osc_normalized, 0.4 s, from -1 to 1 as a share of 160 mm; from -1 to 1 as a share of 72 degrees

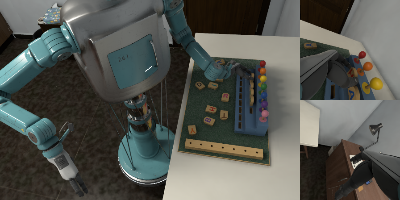R 366 -406 237, 0 0 -100, 100 0 0, 96, tips 15 -12 123, 21 106 124, 4 106 125. L 301 524 108, 72 56 -40, 68 -68 27, 19, tips 16 -23 124, 15 -70 125, 7 -45 64. Camera 861 -284 1086, -58 25 -77, 52 84 -12

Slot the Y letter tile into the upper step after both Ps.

[0.000, 0.000, 0.000, 0.000, 0.000, 0.000, -1.00, 0.000, 0.000, 0.000, 0.000, 0.000, 0.000, 0.000, 0.000, 0.000, -0.004, 0.004, -0.028, 0.010, 0.014, 0.005, 0.92, 0.000, 0.000, 0.000, 0.000, 0.000, 0.000, 0.000, 0.000, 0.000]
